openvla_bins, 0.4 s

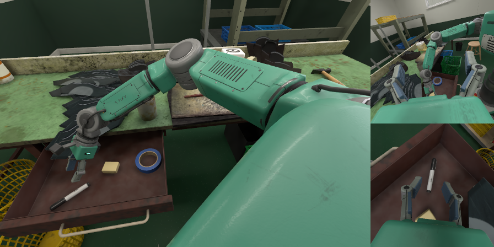R -388 171 551, -47 86 22, -70 -51 51, 46. L -407 -53 164, 82 -35 46, 57 58 -58, 116. Base. Camera 625, 0 -71 -70

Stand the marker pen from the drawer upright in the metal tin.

127 142 143 128 128 128 102 128 128 128 128 128 128 255 128 128 128
